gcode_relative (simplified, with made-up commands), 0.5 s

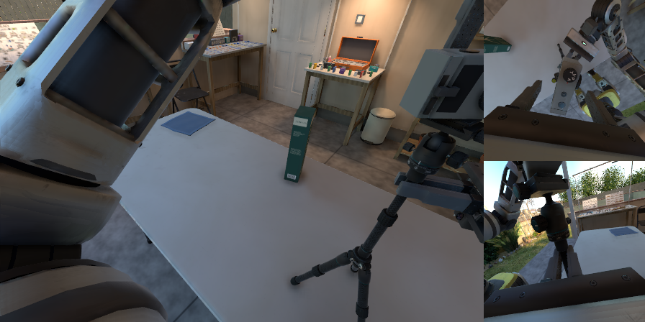R 428 1 410, -28 96 -4, 96 28 0, 12. L 429 0 588, 0 0 -100, -80 -61 0, 84. Base. Camera 108 54 623, 62 49 -61, 62 -79 0

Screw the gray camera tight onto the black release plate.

T1 G91 G1 X0.0 Y0.0 Z0.0 A0.0 B0.0 C0.0 S9.4
T2 G91 G1 X-0.2 Y-0.2 Z21.9 A-0.1 B-0.1 C45.8 S83.5
